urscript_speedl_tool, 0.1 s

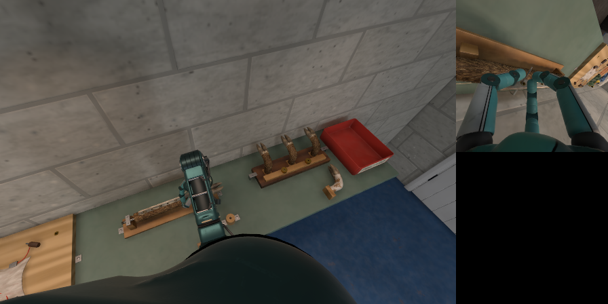R -162 746 313, -49 85 -19, -79 -53 -32, 10, tips 0 -22 153, 8 5 153, -7 4 153. Base. Head 17 54. Camera 860, 0 81 59, 100 0 0

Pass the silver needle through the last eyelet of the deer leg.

speedl(in_tool([-0.004, 0.002, 0.035, -0.01, -0.02, 0.07]), a=5)
rq_move(240)
set_thumb([0.000, 0.000, 0.000])
set_index([0.000, 0.000, 0.000])
set_middle([0.000, 0.000, 0.000])
set_base([0.000, 0.000, 0.00])
set_head([0.00, 0.00])
